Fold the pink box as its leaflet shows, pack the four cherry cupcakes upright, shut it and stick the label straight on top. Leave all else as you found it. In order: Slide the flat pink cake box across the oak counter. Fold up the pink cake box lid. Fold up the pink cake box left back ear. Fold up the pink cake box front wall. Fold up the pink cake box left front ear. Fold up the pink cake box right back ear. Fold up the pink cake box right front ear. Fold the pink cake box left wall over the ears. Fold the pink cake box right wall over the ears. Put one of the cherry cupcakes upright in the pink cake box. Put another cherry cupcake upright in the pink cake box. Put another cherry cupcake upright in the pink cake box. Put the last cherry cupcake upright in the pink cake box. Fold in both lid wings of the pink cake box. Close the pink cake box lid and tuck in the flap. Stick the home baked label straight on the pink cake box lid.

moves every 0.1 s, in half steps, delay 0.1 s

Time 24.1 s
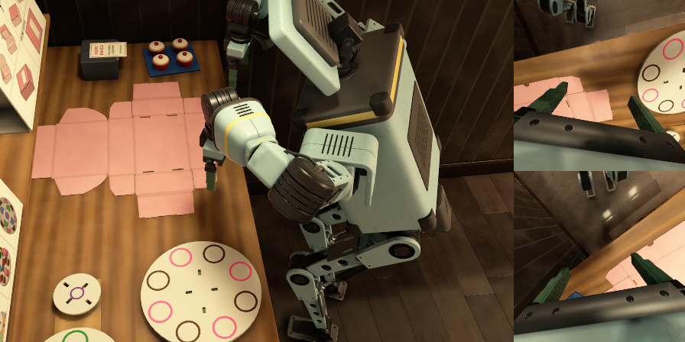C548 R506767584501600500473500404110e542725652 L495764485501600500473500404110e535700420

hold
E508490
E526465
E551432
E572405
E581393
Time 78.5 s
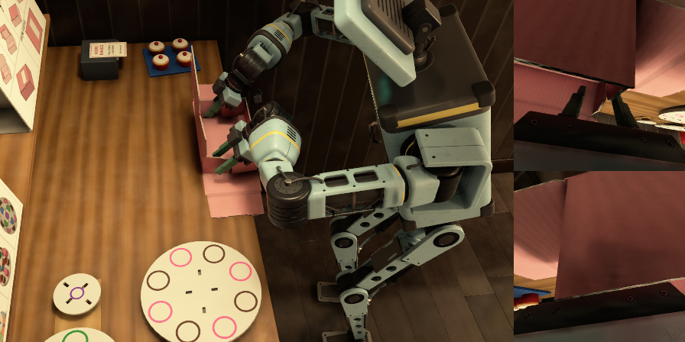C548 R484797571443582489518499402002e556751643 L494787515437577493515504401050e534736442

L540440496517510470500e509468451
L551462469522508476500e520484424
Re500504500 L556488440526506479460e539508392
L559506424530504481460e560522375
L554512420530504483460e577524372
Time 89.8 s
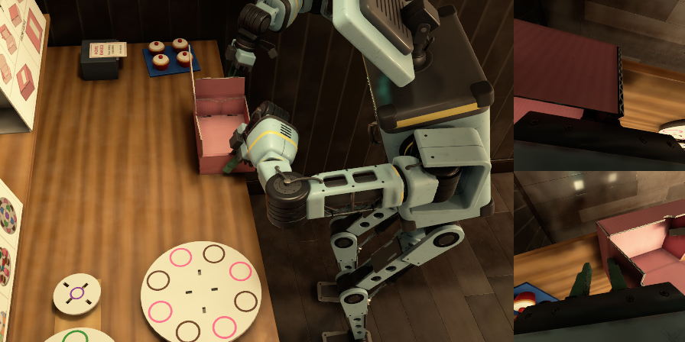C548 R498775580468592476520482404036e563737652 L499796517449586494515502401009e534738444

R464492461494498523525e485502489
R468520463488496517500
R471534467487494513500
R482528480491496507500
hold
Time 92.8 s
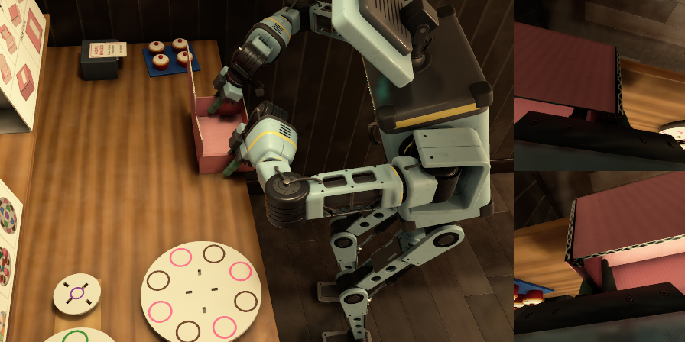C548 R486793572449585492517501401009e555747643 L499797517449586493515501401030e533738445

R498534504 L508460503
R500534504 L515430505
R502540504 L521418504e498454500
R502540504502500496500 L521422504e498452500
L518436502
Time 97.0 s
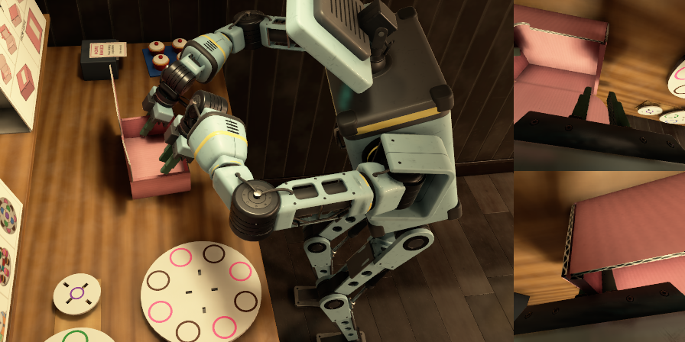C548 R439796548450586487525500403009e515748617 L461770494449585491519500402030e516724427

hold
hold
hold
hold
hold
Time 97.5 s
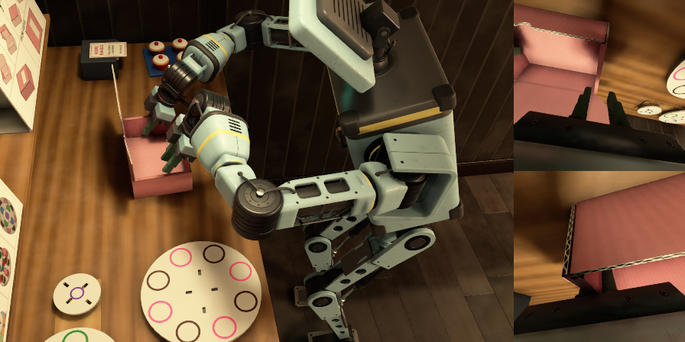C548 R439796548450586487525500403009e515748617 L461770494449585491519500402030e516724427

hold
R500500500500500500521 L523496483500504502536
R502494502 L544490465500508504500
R514460505 L547480453501518508500
R527424510500500500540 L531472450501528510500
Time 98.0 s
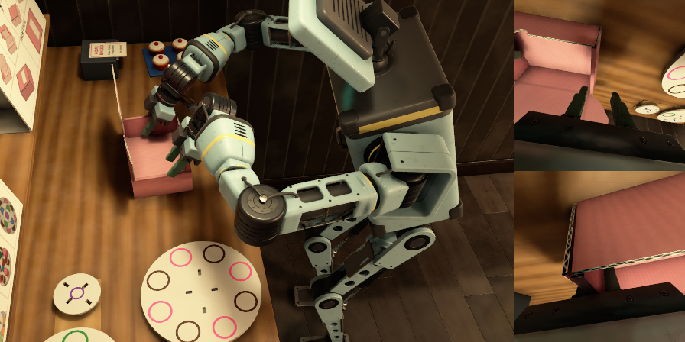C548 R440795548451586487525500403030e515747618 L467769489447584493514501401057e520724417

R528408524500500500540 L491468460501532512500
R522414537500502500500 L454472477501534512500
R514436561500510496500e519462541 L433476490501534512500e516496475
R505460586499518492500 L430480494501532512500e509498487
R498482600499524490500 L434482496501532514500e507504490
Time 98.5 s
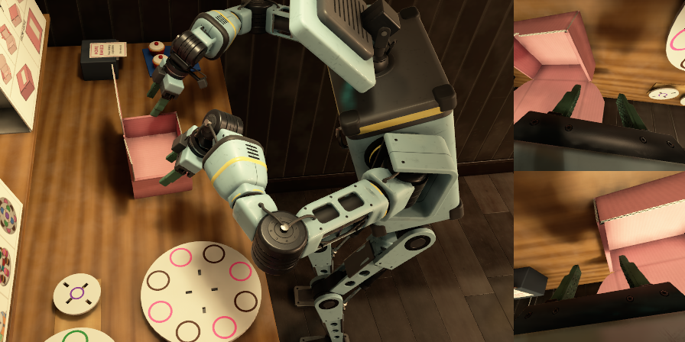C548 R445774560451587489520499402070e520737628 L459761482438578512483502401066e527723406

R495494607499526490500 L442484496501532514500
R495504609499526488500 L466492496501520508500
R495504609499526488500
R495504609499528490500
R495504609499528490500
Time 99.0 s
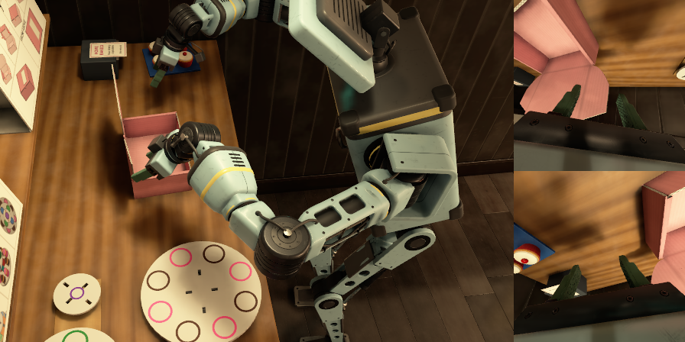C548 R444773588459591499496498400070e527736638 L449758481436573524466500406066e528724404

R495504609499528490500e519490521
R493506605499526490500e515488515
R494514599499526490500
R496526592497528488500
R495538582499528488500
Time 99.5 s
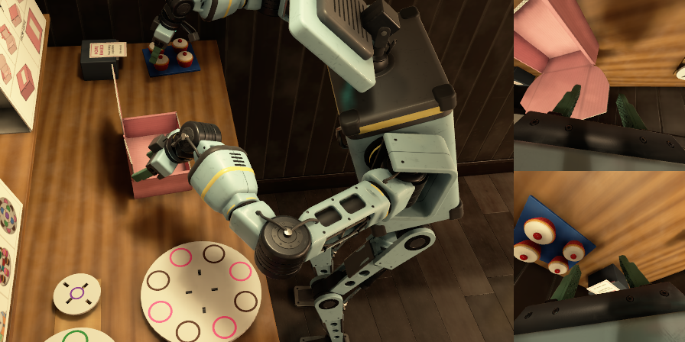C548 R442776617469595508471498404070e531735641 L450758481436573523466500406066e528724404

R494538567499524490500
R498524538500516494500
hold
R500500500
hold
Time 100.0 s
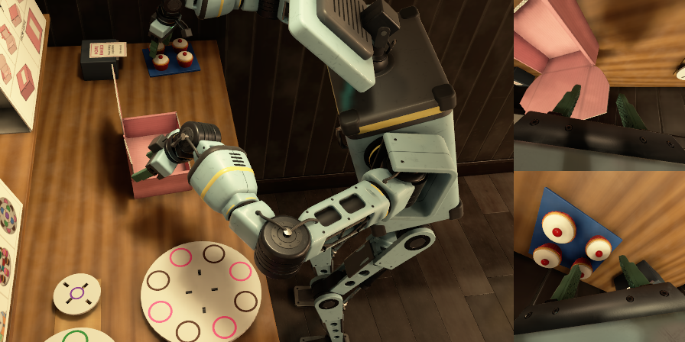C548 R441782628476597511457500410070e530736640 L450758481436573523466500406066e528724404

R500504500
R500518502
R498532506
R498540506
R500540502
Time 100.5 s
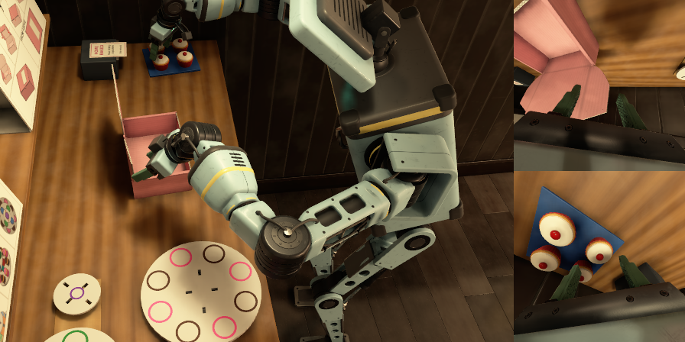C548 R441787629476597511457500410070e530738640 L450758481436573523466500406066e528724404

R500536500
R500528500500500500483
R500520500
R500514500
hold
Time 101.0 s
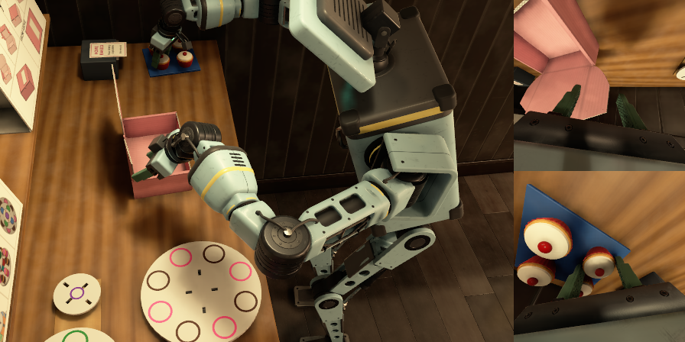C548 R441794629476596511457500410054e530741640 L450758481436573523466500406066e528724404

R500508500
R500506500500500500497
R500502500
hold
hold
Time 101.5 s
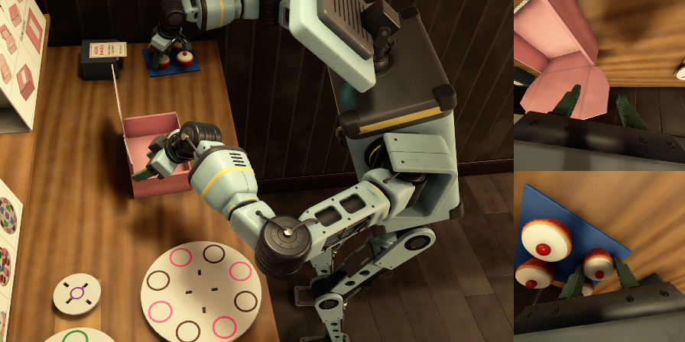C548 R441795629476596511457500410051e530741640 L450758481436573523466500406066e528724404

R500502500500500500497
R500500500500500500496
R500494500
R500478500e498486502
R500458500e498476504
R500434498
R501416490
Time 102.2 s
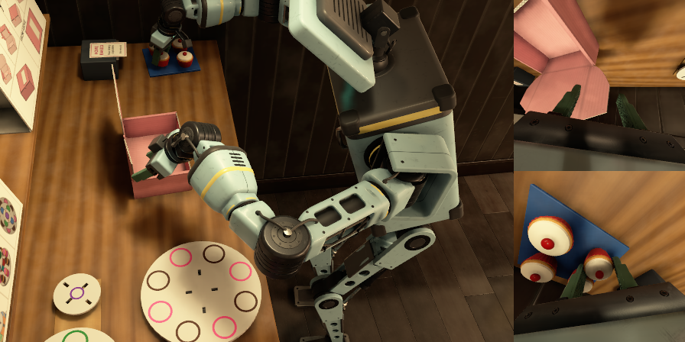C548 R441789629476596511457500410048e530737640 L449758481436573523466500406066e528724404

R502418468
R504436444500496500497
R505462422500488500496
R504484408500480500509
R504498402500478500497e481498479
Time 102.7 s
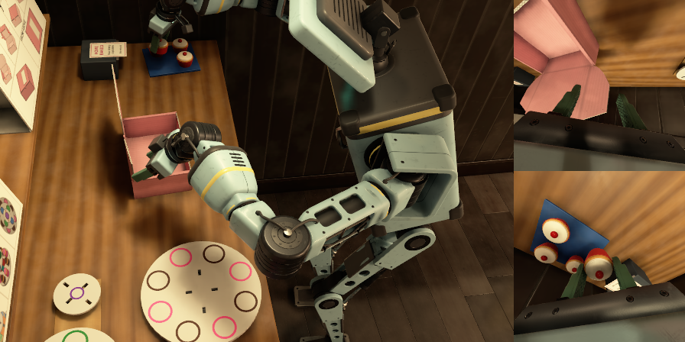C548 R442772615475596510462500407046e527733638 L450758481436573523466500406066e528724404

R506502401500476500500e479498477
R506500399500476500500e476500473
R508504397500476498496e474506468
R506500397500476500509e472502464
R506500397500476500497e471502460
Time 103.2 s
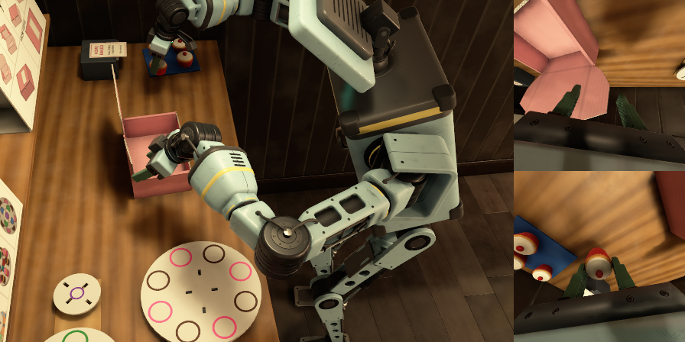C548 R444772588474596504484500401044e520733630 L449758481436573523466500406066e528724404

R508502397500476500509e469502456
R507502395500476500500e469502452
R505502395500476500500e469502446
R506500397498476500500e470500444
R506500399498476500500e472498442
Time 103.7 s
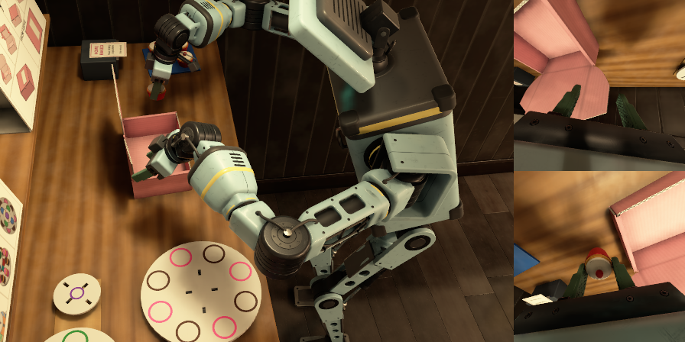C548 R446773560473596499506500400044e512734616 L449758481436573523466500406066e528724404

R506502401500476500500
R504500402500476500500
R502502404500476500500
R498502406500476500500
R492502412500478500500
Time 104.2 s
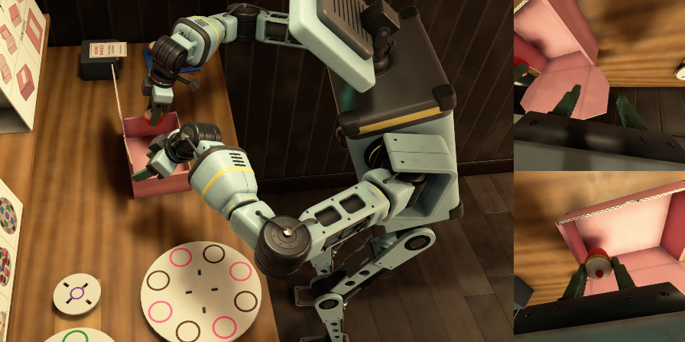C548 R447773533475596492529500404044e506734598 L450758481436573523466500406066e528724404

R487502417500480500500
R485502423500484502500e491490428
R483502429498490502500e496490434
R484502441e496488436
R490504465e499496458
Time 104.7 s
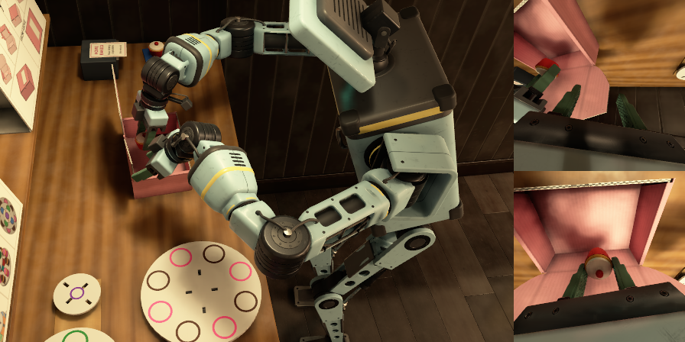C548 R444774512476596488542500409044e504732578 L450758481436573523466500406066e528724404

hold
R500500502500500500500
hold
R500502500
R500522500
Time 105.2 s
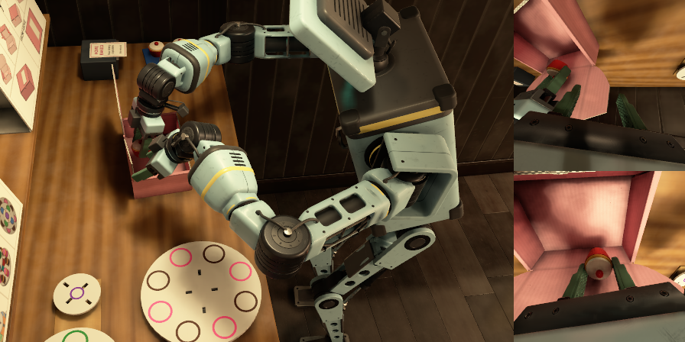C548 R443774509476596488542500409044e504732577 L450758481436573523466500406066e528724404

R500544500
R498558502
R498560502
R498560502
R500558500
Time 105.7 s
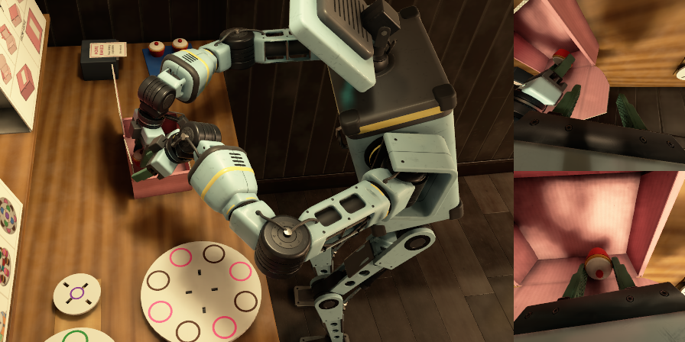C548 R443787509476596488542500409044e504740577 L449758481436573523466500406066e528724404

R500548498
R500536500500500500522
R500518500
hold
hold
